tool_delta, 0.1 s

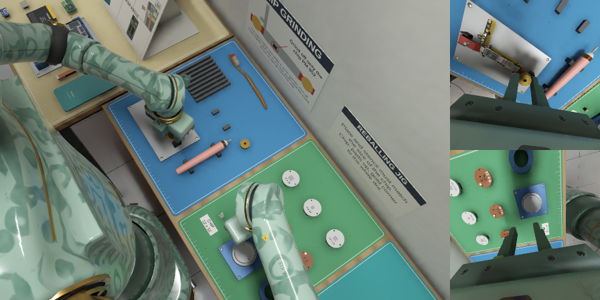R 82 872 165, 1 100 0, -84 1 -54, 34. L -101 938 416, 0 100 0, 80 0 -60, 24. Base. Camera 990, 3 93 37, 100 -3 0

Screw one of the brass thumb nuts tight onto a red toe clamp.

R500499500500500500500 L500499506500499500476 B500500500
